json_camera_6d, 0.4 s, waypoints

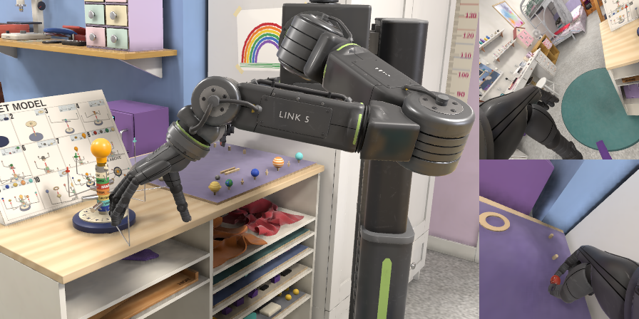R -61 -60 1995, -2 96 27, -23 -27 94, 5, tips 13 27 104, 13 52 105, 5 37 55, -8 33 49, -18 33 45. L -129 83 832, -2 96 27, 100 1 4, 81, tips 13 10 103, 18 -89 104, 3 -90 105, -11 -90 102, -24 -88 86. Base. Camera 525, 2 -96 -27
{"right": {"position": [-0.061, -0.060, 1.995], "rotation": [-0.974, 0.044, -0.224, -0.227, -0.270, 0.936], "gripper": 0.005, "thumb": [0.013, 0.027, 0.104], "index": [0.013, 0.052, 0.105], "middle": [0.005, 0.037, 0.055], "ring": [-0.008, 0.033, 0.049], "little": [-0.018, 0.033, 0.045]}, "left": {"position": [-0.129, 0.083, 0.832], "rotation": [-0.035, -0.269, 0.963, 0.999, 0.013, 0.040], "gripper": 0.081, "thumb": [0.013, 0.010, 0.103], "index": [0.018, -0.089, 0.104], "middle": [0.003, -0.090, 0.105], "ring": [-0.011, -0.090, 0.102], "little": [-0.024, -0.088, 0.086]}, "base": [0.000, 0.000, 0.000]}

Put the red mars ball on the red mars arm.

{"right": {"position": [-0.115, -0.086, 1.907], "rotation": [-0.887, 0.106, -0.450, -0.462, -0.243, 0.853], "gripper": 0.000, "thumb": [0.014, 0.038, 0.100], "index": [0.015, 0.040, 0.101], "middle": [0.005, 0.038, 0.052], "ring": [-0.009, 0.034, 0.048], "little": [-0.018, 0.034, 0.043]}, "left": {"position": [-0.129, 0.083, 0.832], "rotation": [-0.035, -0.270, 0.962, 0.999, 0.013, 0.040], "gripper": 0.081, "thumb": [0.013, 0.010, 0.103], "index": [0.018, -0.089, 0.104], "middle": [0.003, -0.090, 0.105], "ring": [-0.011, -0.090, 0.102], "little": [-0.024, -0.088, 0.086]}, "base": [0.000, 0.000, 0.000]}
